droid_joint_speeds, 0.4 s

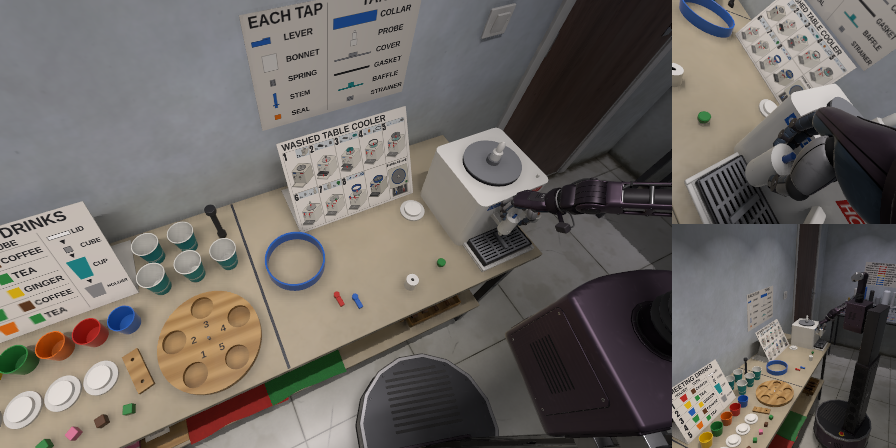R joints 83 66 -115 118 51 -30 32, 432 -187 201, 0 0 -100, 77 63 0, 28, tips 8 20 104, 22 59 105, 6 61 105, -8 36 47, -19 35 43. Torso joints 780. Base. Camera 5 386 988, 52 -11 -85, -16 -99 2

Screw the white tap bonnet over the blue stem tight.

[-0.01, 0.00, 0.00, 0.01, -0.02, -0.01, 0.01, 0.84, 0.000, -0.007, 0.003, -0.003, -0.001, -0.001, -0.001, 0.002, 0.000, 0.000, 0.000, 0.000, 0.000, 0.000, 0.000, 0.000, 0.000, 0.000, 0.000]
